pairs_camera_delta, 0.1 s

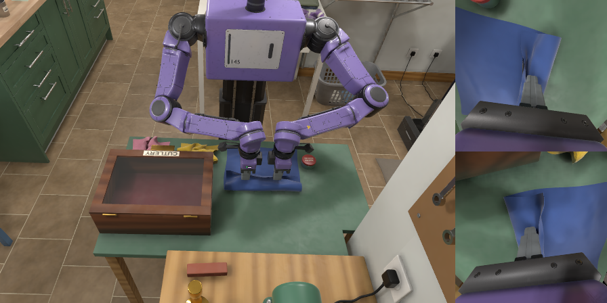R 64 87 1136, -4 68 73, 0 -73 68, 0. L 177 88 1135, -4 68 73, 0 73 -68, 0. Base. Camera 931, 4 -68 -73

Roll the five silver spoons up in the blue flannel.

R: position x=+0 y=-6 z=+7 rotation rx=+0.0 ry=+0.0 rz=+0.1 | L: position x=+0 y=-5 z=+10 rotation rx=-0.2 ry=+0.0 rz=-0.1 | base forward=+0 left=+0 turn_left=+0.0
